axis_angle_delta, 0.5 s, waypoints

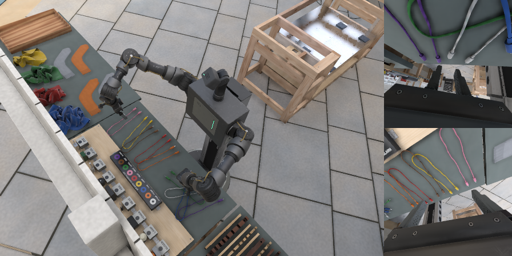R 465 -429 245, -34 6 -94, -18 -98 0, 110. L 282 288 59, -64 30 -71, -41 -91 0, 30. Base. Camera 923 640 1745, -41 -38 -83, -77 63 9

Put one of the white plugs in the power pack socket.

right position: 0.0 0.0 0.0
left position: 0.5 -0.1 -4.2; rotation: -0.10 -0.02 -0.99 1.7; gripper: 2.3
